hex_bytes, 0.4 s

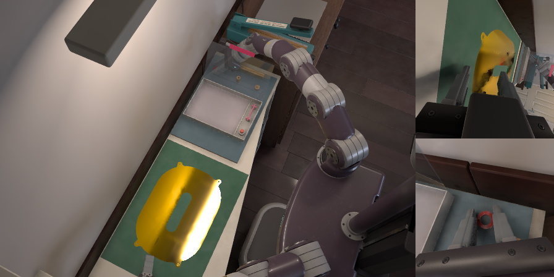R 31 1391 949, -66 75 1, 2 0 100, 29. L -205 1371 153, 0 52 85, 24 -83 51, 50. Base. Camera 1419, 0 91 41, 100 0 0

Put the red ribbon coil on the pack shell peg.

8057F466280F7FD80FCC480080080080080080077E800800800
